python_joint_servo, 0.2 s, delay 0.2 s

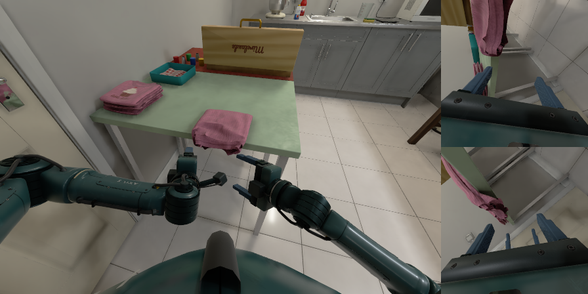R joints 8 38 -38 130 -164 38 -47, 432 -57 786, 72 61 -33, -48 9 -87, 87. L joints 67 31 -99 126 2 -102 2, 459 98 790, 87 12 -47, -48 10 -87, 87. Torso joints 257. Base. Head 0 43. Camera 112 0 1190, 73 0 -68, 0 -100 0
right.servo_j([0.134, 0.671, -0.667, 2.262, -2.861, 0.660, -0.822])
right.gripper.move(0.087)
left.servo_j([1.171, 0.535, -1.732, 2.205, 0.031, -1.784, 0.039])
left.gripper.move(0.087)
torso.move(0.257)
base.move(0.000, 0.000, 0.000)
head.move(-0.001, 0.752)

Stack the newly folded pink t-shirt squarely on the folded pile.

right.servo_j([0.117, 0.671, -0.654, 2.149, -2.786, 0.392, -1.056])
right.gripper.move(0.090)
left.servo_j([1.135, 0.384, -1.806, 2.035, -0.174, -1.922, 0.121])
left.gripper.move(0.090)
